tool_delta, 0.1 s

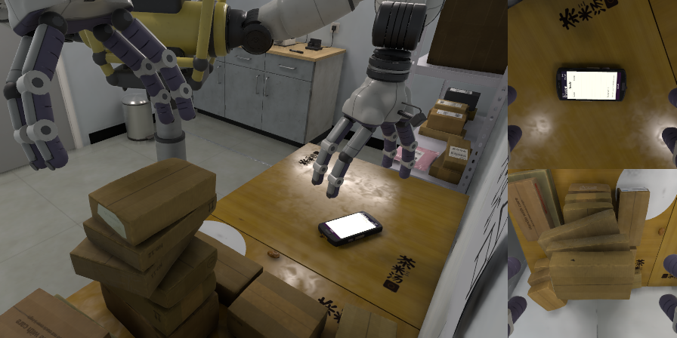R -193 205 465, 30 93 -23, 61 0 80, 187, tips 29 -106 235, 29 106 235, -29 107 235, -29 -106 235. L 285 409 707, 0 100 0, -90 0 -43, 199, tips 29 113 235, 29 -112 235, -29 -112 235, -29 112 235. Camera 591, 2 50 87, 100 -4 0

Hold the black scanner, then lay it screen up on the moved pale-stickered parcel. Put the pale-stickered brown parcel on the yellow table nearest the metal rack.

R492500517500500500494t500501501i500498501m500498501r500502501 L500499524500500500481t500490500i500510500m500510500r500490500
